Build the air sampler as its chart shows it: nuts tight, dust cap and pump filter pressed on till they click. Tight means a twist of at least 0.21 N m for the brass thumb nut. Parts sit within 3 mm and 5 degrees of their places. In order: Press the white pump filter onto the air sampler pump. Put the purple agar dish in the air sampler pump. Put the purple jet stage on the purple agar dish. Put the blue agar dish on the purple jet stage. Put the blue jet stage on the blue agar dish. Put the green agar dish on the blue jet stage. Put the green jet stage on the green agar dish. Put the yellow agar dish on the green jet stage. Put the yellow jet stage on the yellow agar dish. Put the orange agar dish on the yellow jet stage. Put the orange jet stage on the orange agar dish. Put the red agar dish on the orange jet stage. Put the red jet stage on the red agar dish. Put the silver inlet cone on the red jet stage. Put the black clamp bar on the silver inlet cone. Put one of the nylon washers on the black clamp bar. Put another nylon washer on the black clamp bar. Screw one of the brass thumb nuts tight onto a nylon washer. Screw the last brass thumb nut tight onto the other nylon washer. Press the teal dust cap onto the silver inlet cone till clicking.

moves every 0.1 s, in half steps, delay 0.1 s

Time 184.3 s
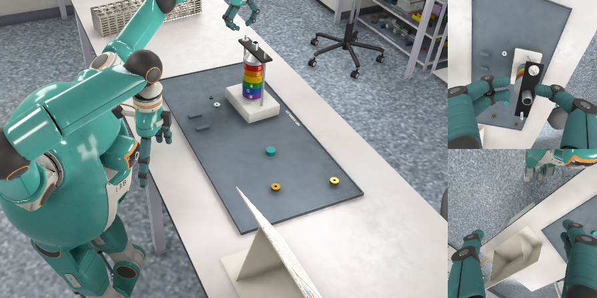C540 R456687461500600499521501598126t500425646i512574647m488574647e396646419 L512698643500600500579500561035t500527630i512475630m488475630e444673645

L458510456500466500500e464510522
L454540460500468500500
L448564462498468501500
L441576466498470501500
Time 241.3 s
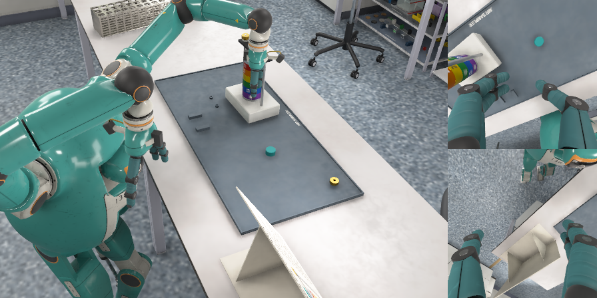C540 R451687439500600499536501593126t500425646i512574647m488574647e385646407 L528721573500600500478500402043t500531645i512471647m488470646e472675622

B524472435
B522475442
B518480453
B513487467
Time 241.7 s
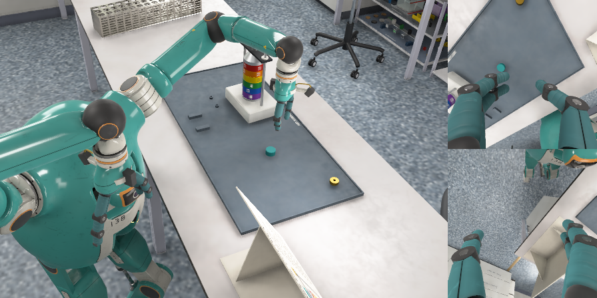C540 R442687416500600500552500585126t500425646i512574647m488574647e371646396 L541721534500600500461500408043t500531645i512471647m488470646e495675592

B506494483
hold
hold
hold
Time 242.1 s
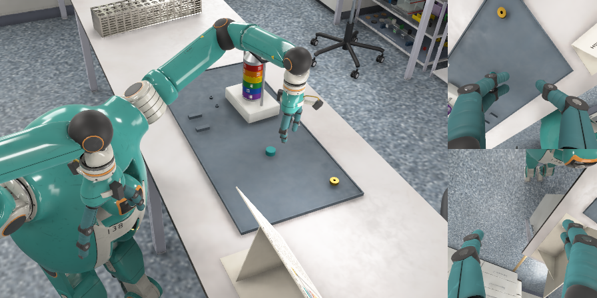C540 R440686413500600499555501584126t500425646i512574647m488574647e368646395 L543721528500600500459500409043t500531645i512471647m488470646e498675587

hold
hold
hold
hold
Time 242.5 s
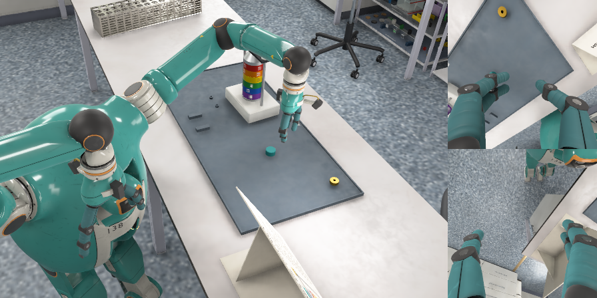C540 R440687413499600500555501584126t500425646i512574647m488574647e369646395 L543721528500600500459500409043t500531645i512471647m488470646e498675587

hold
hold
L509508499500494500500
L522518501500488500500
